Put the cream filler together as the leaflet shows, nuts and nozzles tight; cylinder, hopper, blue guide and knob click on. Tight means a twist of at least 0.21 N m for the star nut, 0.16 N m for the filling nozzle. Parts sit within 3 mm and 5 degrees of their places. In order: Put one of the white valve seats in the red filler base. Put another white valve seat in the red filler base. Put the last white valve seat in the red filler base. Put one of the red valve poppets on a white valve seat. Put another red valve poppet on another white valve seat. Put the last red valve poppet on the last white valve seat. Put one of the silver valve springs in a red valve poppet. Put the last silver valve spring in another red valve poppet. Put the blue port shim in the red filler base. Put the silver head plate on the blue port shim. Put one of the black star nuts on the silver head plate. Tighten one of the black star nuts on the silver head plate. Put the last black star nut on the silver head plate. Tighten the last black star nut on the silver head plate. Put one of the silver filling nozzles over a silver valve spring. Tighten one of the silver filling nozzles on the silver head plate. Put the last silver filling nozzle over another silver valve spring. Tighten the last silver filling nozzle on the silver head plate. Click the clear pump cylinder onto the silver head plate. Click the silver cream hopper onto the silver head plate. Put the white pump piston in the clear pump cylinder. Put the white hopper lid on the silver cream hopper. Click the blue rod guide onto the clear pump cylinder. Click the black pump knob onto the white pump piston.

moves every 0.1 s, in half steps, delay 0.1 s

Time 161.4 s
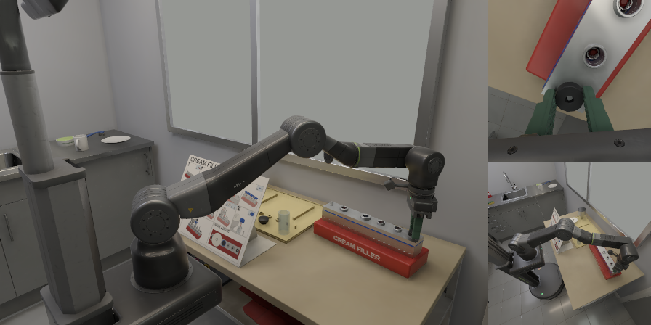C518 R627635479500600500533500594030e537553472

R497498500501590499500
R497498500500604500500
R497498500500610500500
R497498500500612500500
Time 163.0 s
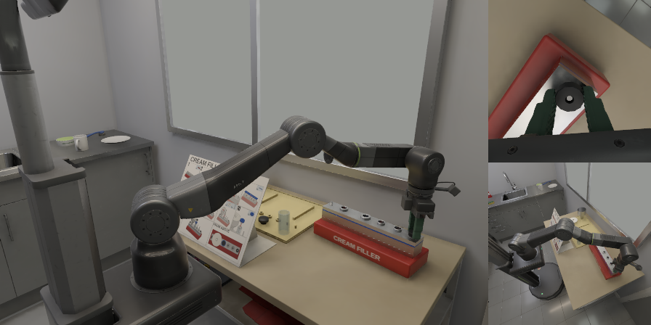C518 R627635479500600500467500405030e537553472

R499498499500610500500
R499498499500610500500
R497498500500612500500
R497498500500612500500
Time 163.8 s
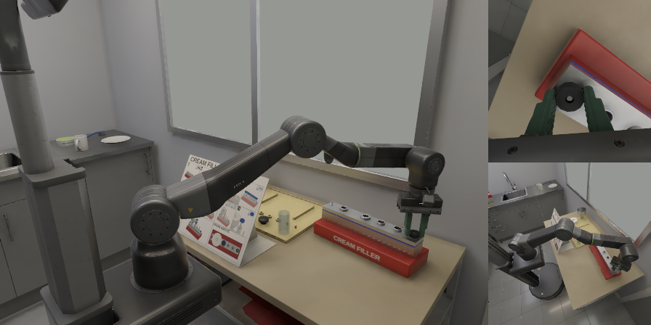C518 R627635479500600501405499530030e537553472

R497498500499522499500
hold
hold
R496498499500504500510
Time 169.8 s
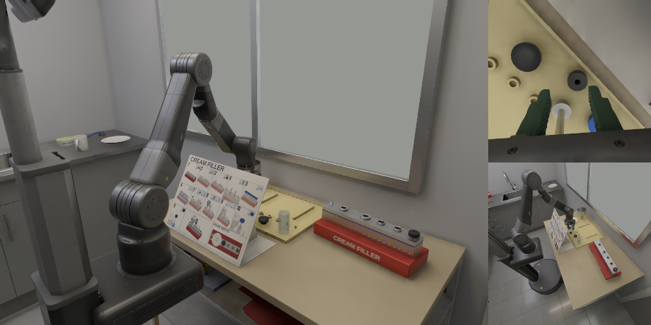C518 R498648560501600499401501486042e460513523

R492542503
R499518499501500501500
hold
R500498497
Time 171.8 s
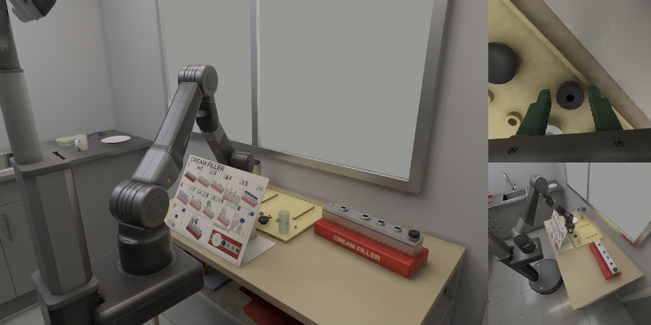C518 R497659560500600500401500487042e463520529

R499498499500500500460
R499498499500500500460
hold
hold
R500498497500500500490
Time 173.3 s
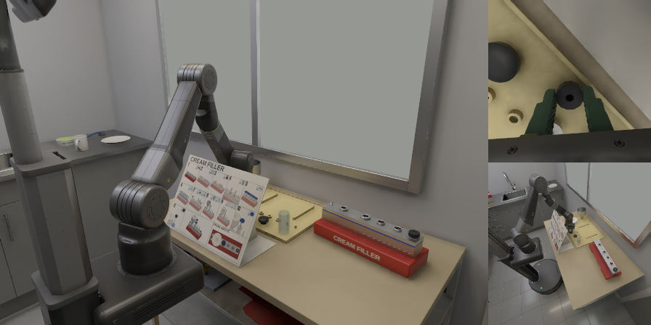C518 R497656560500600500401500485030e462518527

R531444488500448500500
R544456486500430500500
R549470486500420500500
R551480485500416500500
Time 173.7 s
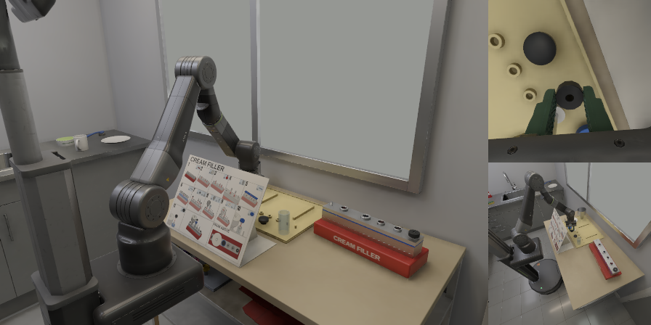C518 R506646558500600500419500442030e464513521

R551482485500416500500
R551482485500416500500
R551482485499416499500
R549482483499416499500
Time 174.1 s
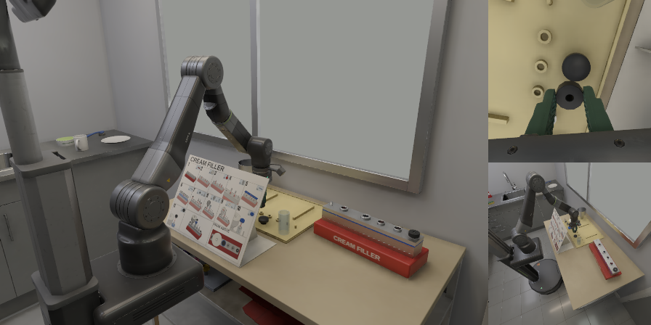C518 R517643555500600500468500405030e469513517

R549482483500416500500
R552482483500416500500
R551482485500416500500
R551482485499416499500
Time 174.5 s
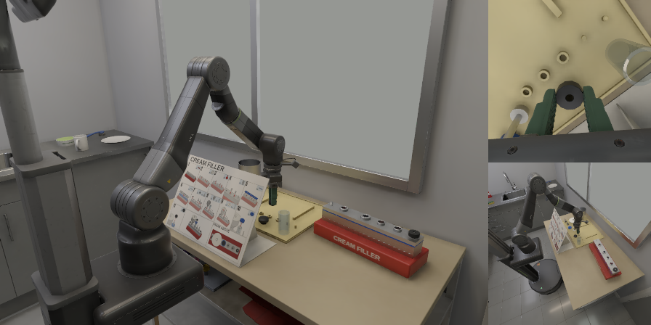C518 R528639551500600500529500404030e474514514

R549482483499416499500
R549482483500416500500
R551482485500416500500
R551482485499416499500
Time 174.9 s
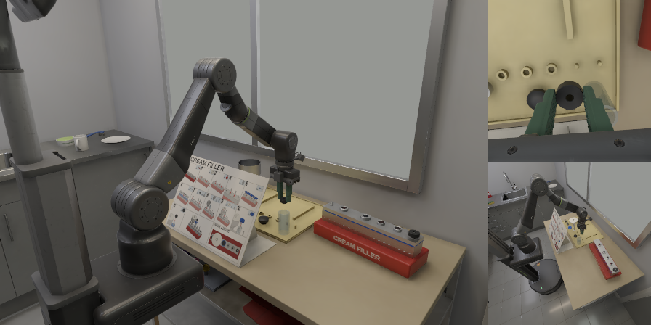C518 R539636548500600500580500439030e479516512

R548482485499416499500
R548482485500416500500
R551482485500416500500
R551480485500416500500
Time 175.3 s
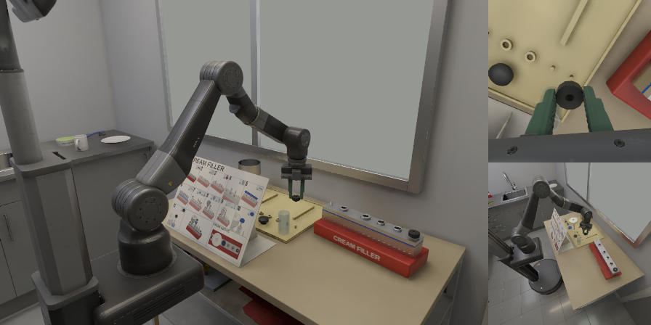C518 R550632545500600500600500497030e484518510

R549480486500416500500
R551482485500416500500
R549482483499416499500
R549482483500416497500
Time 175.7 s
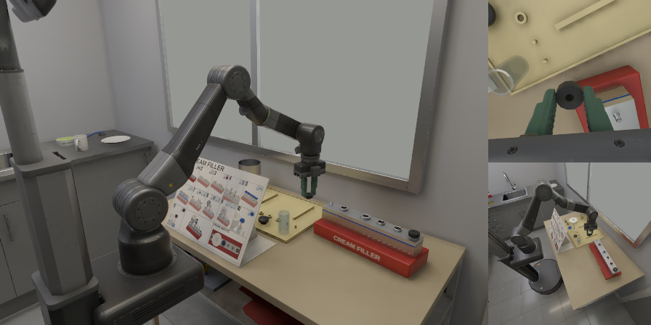C518 R561628542500600499583500556030e490521508

R549482486501416499500
R549482486500416500500
R549482486500416500500
R548490485500418500500
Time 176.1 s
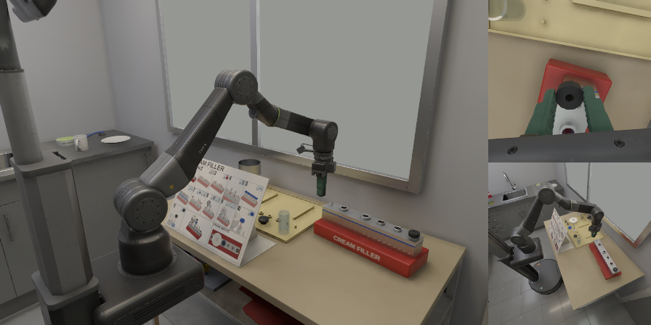C518 R572625539500600500534500594030e495525506

R545500485500424500500
R528516491500450500500
R511524497501478499500
R500518500
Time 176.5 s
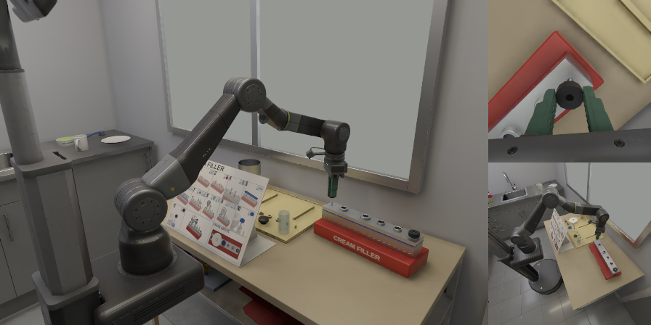C518 R579628537500600500497500600030e500529506

R497504500499498499500
hold
R497498500500500500500
hold
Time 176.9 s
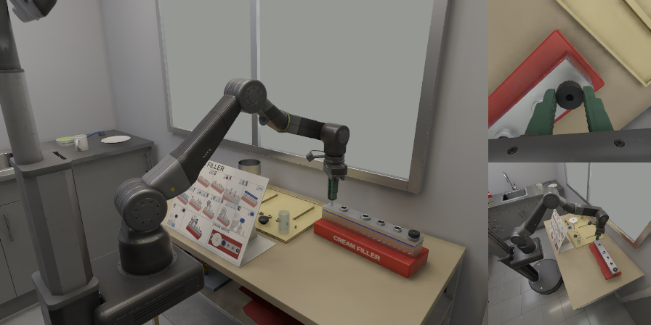C518 R579628537500600500496500600030e500530507

R497504500
R496508502
R496508502
R497506500
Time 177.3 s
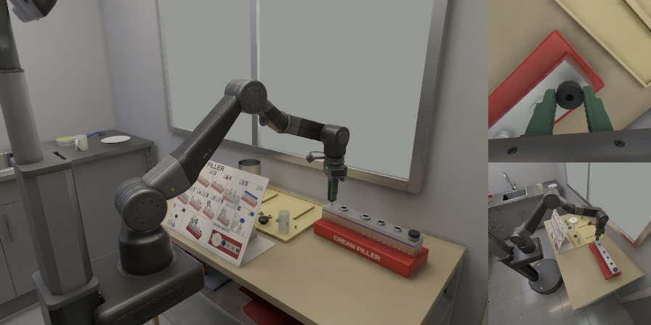C518 R578630537500600500496500600030e500530507

hold
R496500499
R497498497
hold
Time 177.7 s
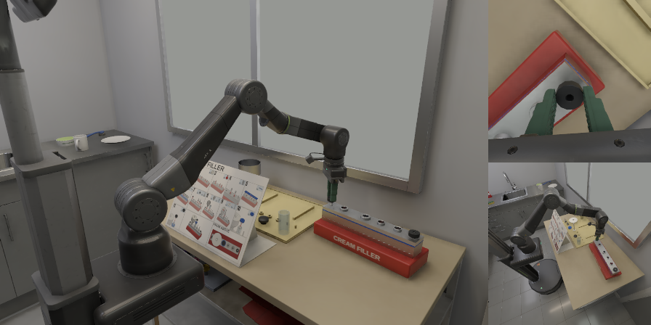C518 R578631537500600500496500600030e500530507

R501498499
hold
R499500501
hold
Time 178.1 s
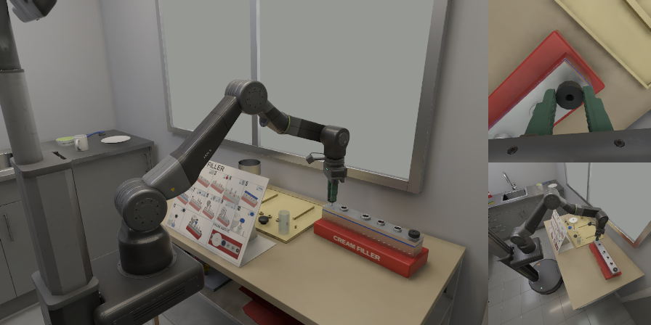C518 R579631537500600500496500600030e501531507

R496500502
R496498499
R496500499
R499502499
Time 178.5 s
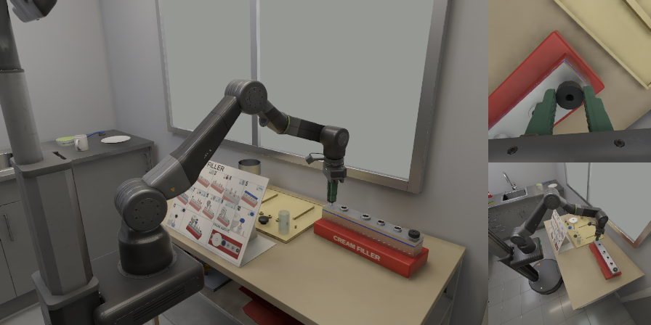C518 R578631537500600500496500600030e501531507

R499504499
R499506499
R499508499
R499506499
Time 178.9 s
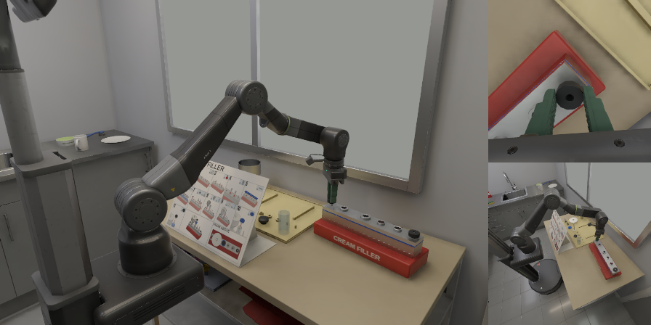C518 R578633537500600500496500600030e501531507

R499502499
hold
hold
R499500499500526500500
R499500499500556500500
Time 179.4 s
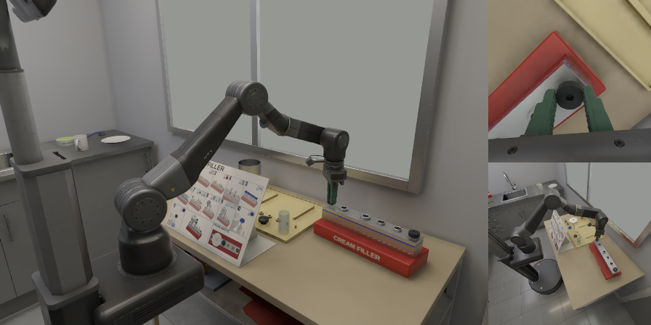C518 R578633537500600500503500600030e501532507

R499500499500586500500
R499500499500606500500
R499500499501614499500
R499500499501618499500
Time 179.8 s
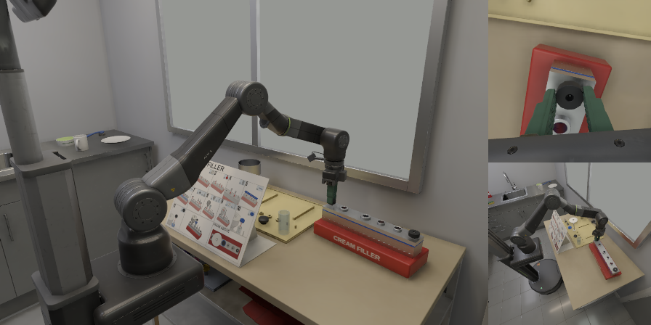C518 R578633537500600500569500573030e501532507

R499500499500618500500
R499500499500618500500
R499500499501618499500
R499500499500618500500
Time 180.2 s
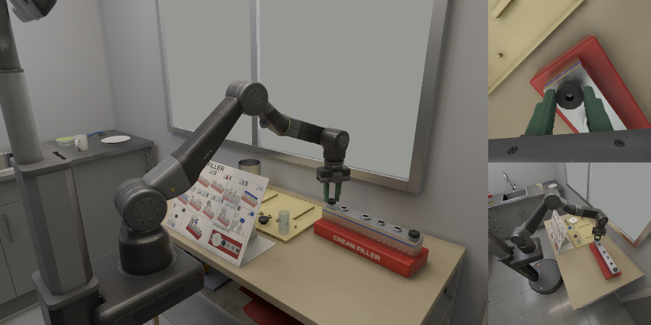C518 R578633537500600500600500494030e501532507

R499500499500618500500
R499500499499618499500
R497500497500618500500
R497500497501618499500
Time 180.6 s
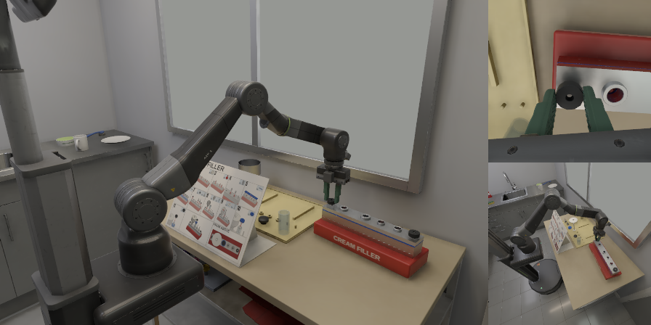C518 R579633537500600500560500420030e501532507

R497500497500618500500
R497500497500618500500
R497500497500620500500
R499500499500620500500
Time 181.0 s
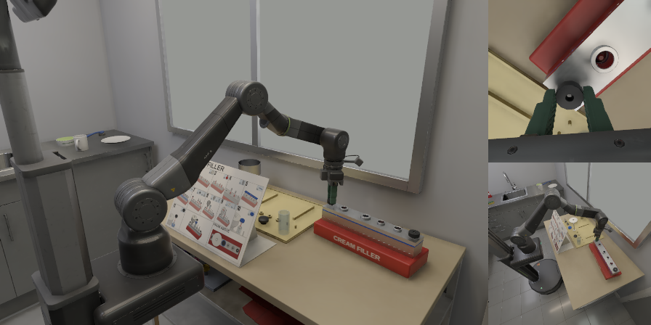C518 R579633537500600500476500403030e501532507

R499500499500618500500
R499500499500618500500
R499500499500618500500
R499500499501618499500
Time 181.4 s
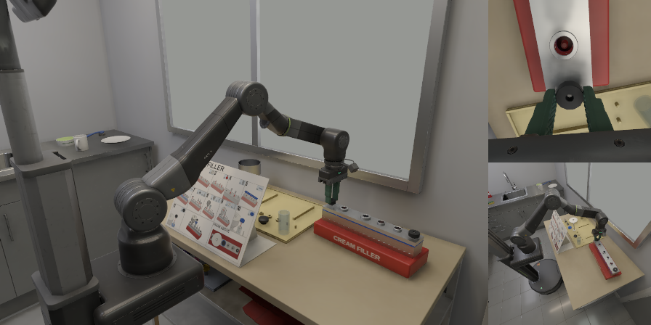C518 R578633537500600500410500456030e501532507

R499500499501618499500
R499500499500612500500
R499500499500590500500
R499500499501564499500
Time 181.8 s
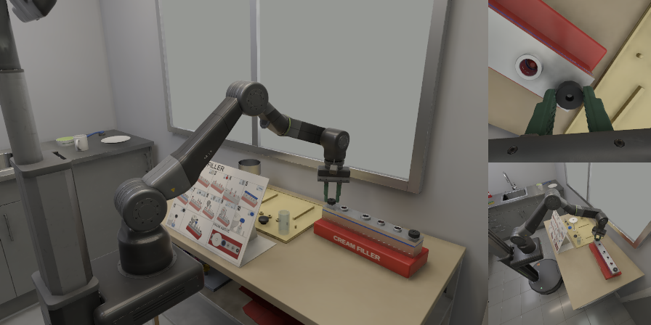C518 R578633537500600500405500532030e502532507

R499500499500534500500
R499500499500512500500
hold
hold
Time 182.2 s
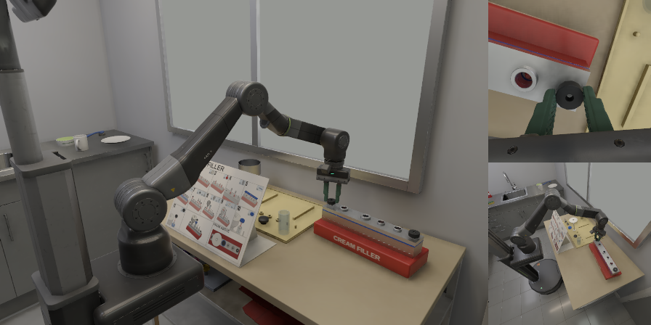C518 R578633537500600500412500547030e501532507

R499500499499500499510
hold
hold
hold
R497498500500494500500
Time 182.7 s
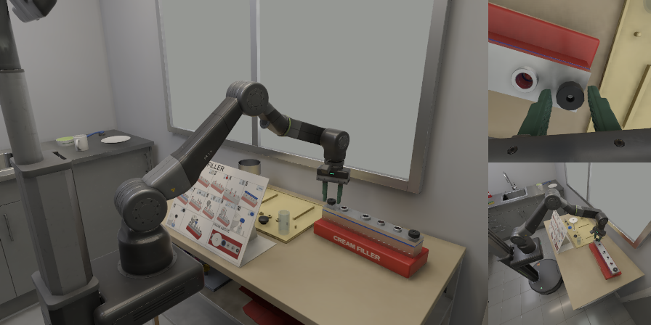C518 R579633537500600500412500547040e501532507

R497496500500472500500
R497498500500446500500
R497498500500416500500
R497498500500394500500
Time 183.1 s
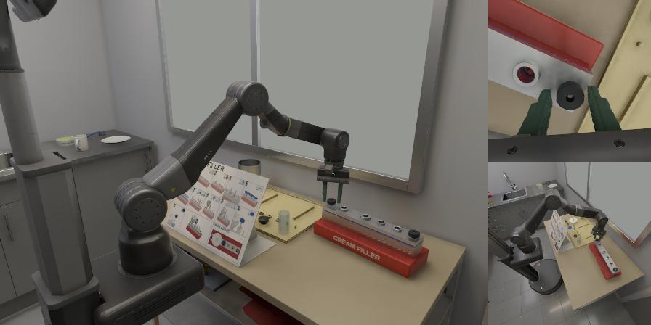C518 R578633537500600499402500520040e501532507

R499498499500384500500
R499498499500382500500
R499498499500382500500
R497498500500382500500
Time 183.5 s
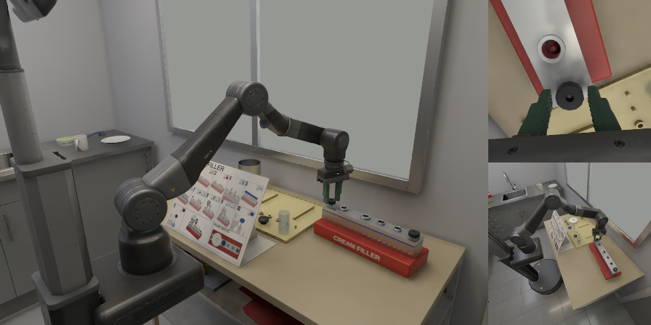C518 R579633537500600500420500440040e501532507

R497498500500382500500
R497498500500382500500
R499498499500382500500
R499498499500382500500
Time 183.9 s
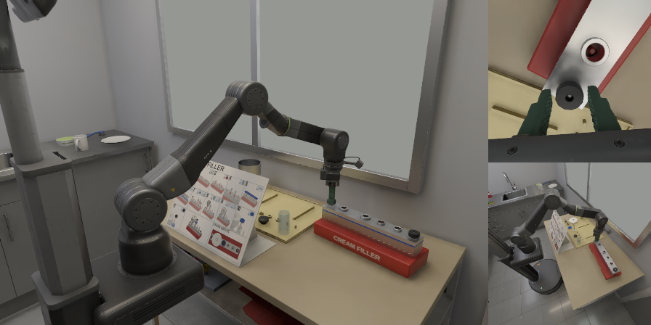C518 R578633537500600500495500400040e501532507

R497498500500382500500
R497498500499382499500
R497498500499382499500
R497498500500382500500
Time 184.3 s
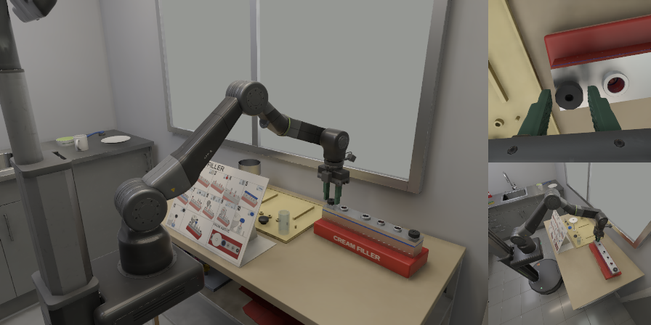C518 R578633537501600500573500432040e501531507

R499498499500382500500
R499498499499382499500
R497498500499382499500
R497498500500382500500
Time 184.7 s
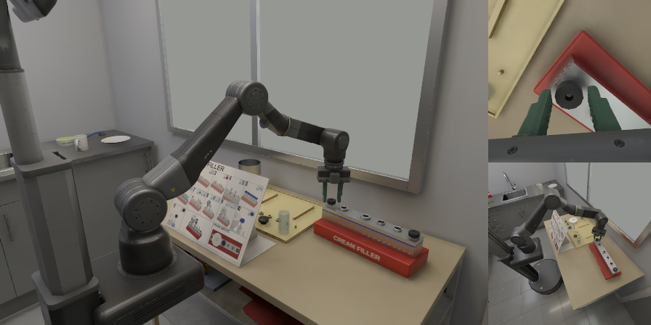C518 R579633537501600500599499513040e501531507

R499498499500382500500
R499498499500382500500
R497498500499384499500
R497498500499388499500
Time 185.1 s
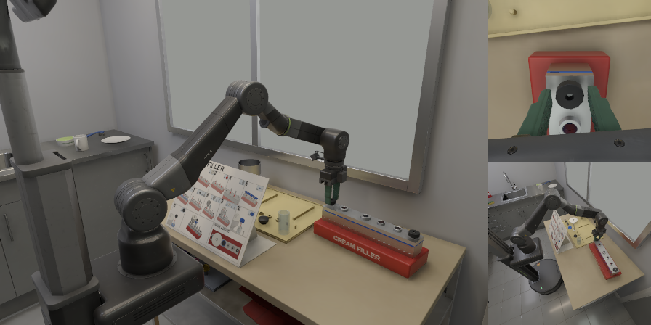C518 R579633537500600500554500584040e501532507

R497498500500410500500
R499498499500436500460
R499498499500466500500
hold
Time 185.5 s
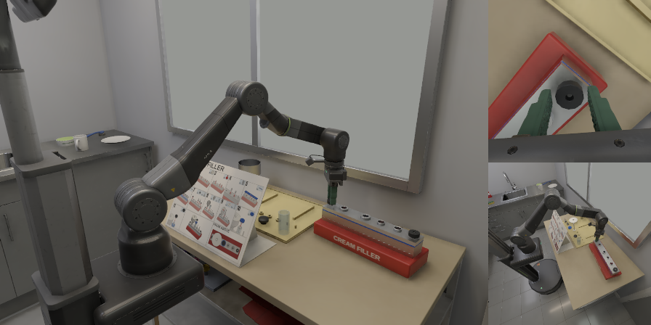C518 R579633537500600500498500600040e501532507

hold
R496498499500500500500
hold
R496498499500504500500
R496498499500526500500
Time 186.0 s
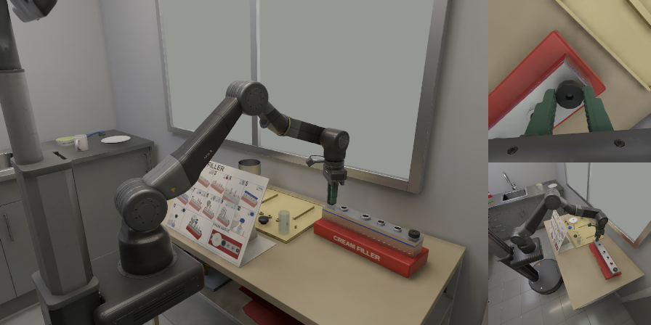C518 R579633537500600500496500600030e501532507

R496498499500554500500
R497498500500586500500
R497498500500608500500
R497498500500616500500
